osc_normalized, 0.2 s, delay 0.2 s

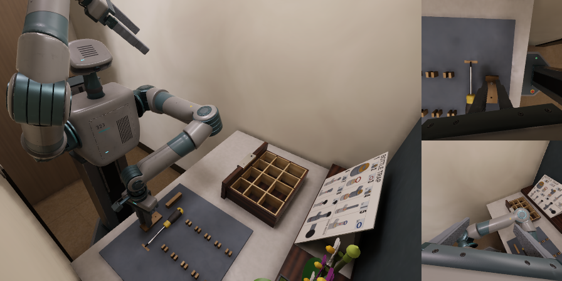R 276 88 677, 18 67 -72, 84 -48 -24, 128. L 420 -136 42, 0 0 -100, -99 -15 0, 24. Base. Camera 914 -410 849, -45 66 -60, 81 58 3

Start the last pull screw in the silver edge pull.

[-0.002, 0.001, 0.000, 0.000, 0.000, 0.000, -1.00, 0.000, 0.004, 0.007, 0.000, 0.000, 0.000, 1.00, 0.000, 0.000, 0.000]
